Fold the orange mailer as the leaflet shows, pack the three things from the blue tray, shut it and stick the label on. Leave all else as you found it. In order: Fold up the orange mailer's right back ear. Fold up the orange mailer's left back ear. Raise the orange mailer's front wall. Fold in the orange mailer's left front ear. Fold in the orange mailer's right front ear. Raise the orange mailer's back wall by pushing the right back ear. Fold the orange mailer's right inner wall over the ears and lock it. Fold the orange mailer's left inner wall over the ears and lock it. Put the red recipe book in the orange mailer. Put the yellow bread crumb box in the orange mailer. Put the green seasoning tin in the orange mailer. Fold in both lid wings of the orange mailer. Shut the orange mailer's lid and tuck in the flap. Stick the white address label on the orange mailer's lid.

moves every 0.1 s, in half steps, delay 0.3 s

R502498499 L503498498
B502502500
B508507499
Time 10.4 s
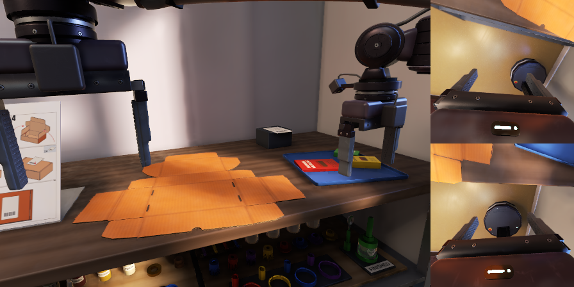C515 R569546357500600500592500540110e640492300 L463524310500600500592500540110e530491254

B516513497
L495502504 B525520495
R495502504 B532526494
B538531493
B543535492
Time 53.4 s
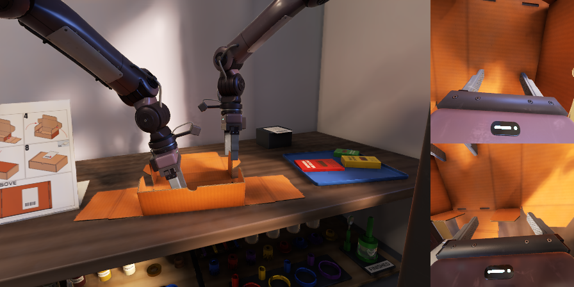C515 R508560424495598482489517598110e557450394 L473573393524597502511500401080e429462338

R503486488
R503480485
R503476480
R504474472
R505472464497500500500
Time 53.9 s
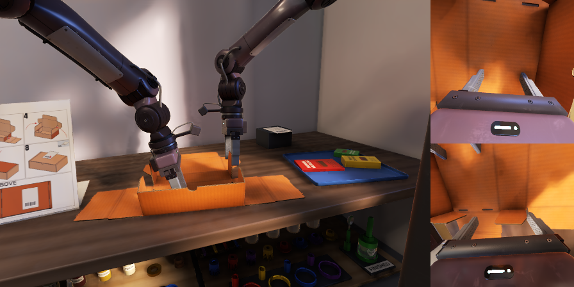C515 R508561420495598483489516598110e559451394 L473573393524597502511500401080e429462338

R507474457
R506480452
R506486450
R505494448
R505502448e513502500
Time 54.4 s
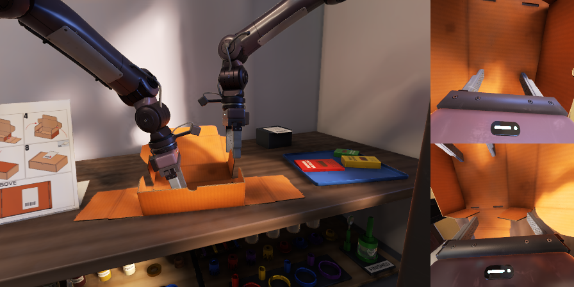C515 R509553413495599484489516598110e570448398 L473573393524597502511500401080e429462338

R505512448503500500500
R506520452510500500500
R504522466513500500500
R505522486513500500493
R504518495507500499500
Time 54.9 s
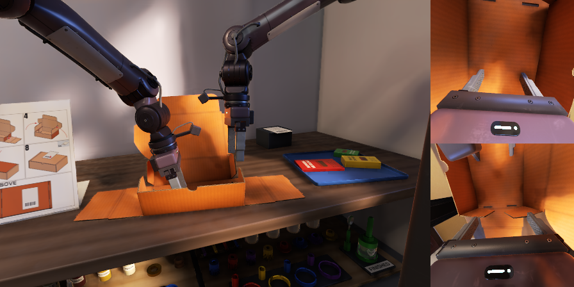C515 R510552401494599489489511599110e577448399 L473573393524597502511500401080e429462338

R504518495500500500482
R504518495497500500500
R505516496497500500486
hold
R505514496499500498489
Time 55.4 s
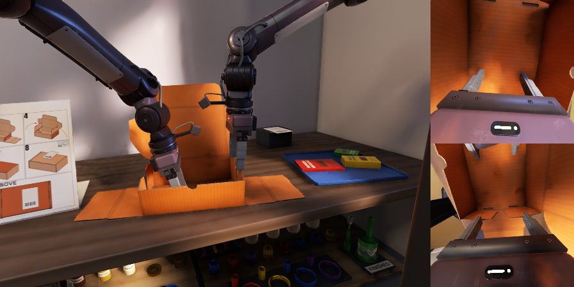C515 R510554398492600499490500599092e580450398 L473573393524597502511500401080e429462338

hold
R502508496
R502508496499500498492
hold
hold
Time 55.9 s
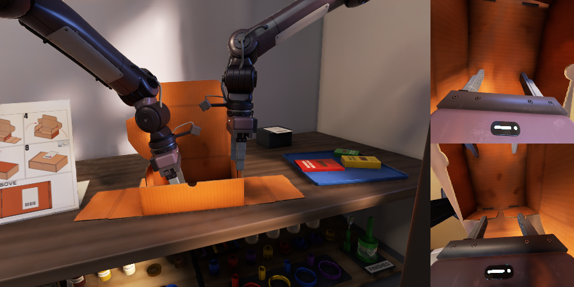C515 R510555398493600500490500600068e580450398 L473573393524597502511500401080e429462338

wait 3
L500494500502500499470
L499470498502496499500
L500456500502484499500
L500458497502470499500
L499464496502466499500
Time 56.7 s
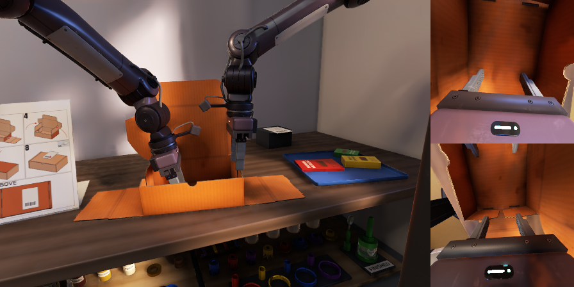C515 R510556397493600499490500600060e580451398 L473573393524597502511500401080e428462337

L500466497502466499500
L502468499502464499500e482492483
L500468500502464499500
L500468500502466499500
L498470497502466499500
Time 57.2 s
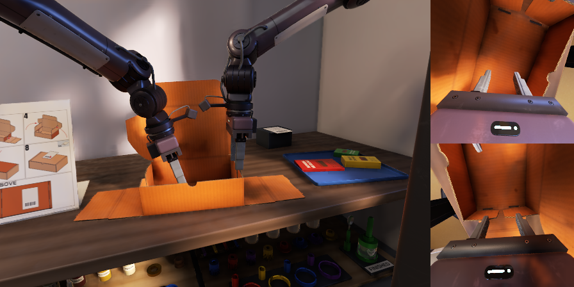C515 R510556398493600500490500600060e580450398 L472562393523597510536501407050e420460330

L495470496502466499500
L491472495500466500500
L482480493500464500500
L475488491502464499500
L471494489502466499500
